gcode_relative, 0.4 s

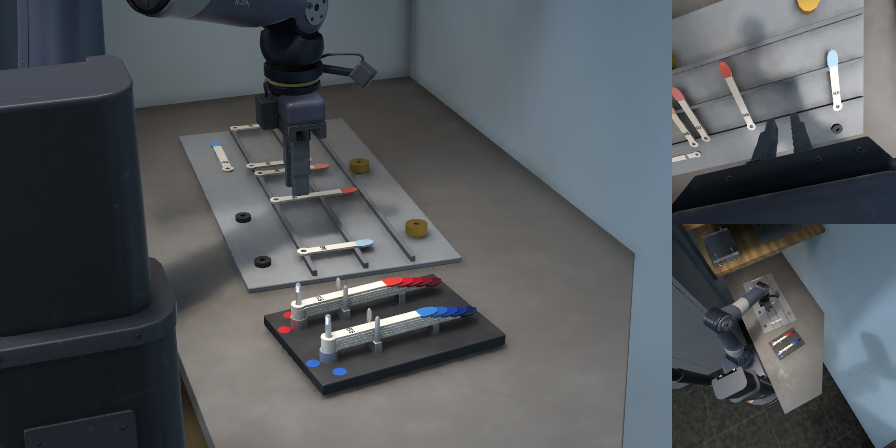R 273 -315 850, -1 0 -100, -100 1 1, 21. Base. Camera -954 25 1402, 86 -27 -43, -31 -95 -1

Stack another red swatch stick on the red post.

G91 G1 X52.3 Y-10.2 Z-9.2 A0.1 B-0.1 C-1.2 S20.9
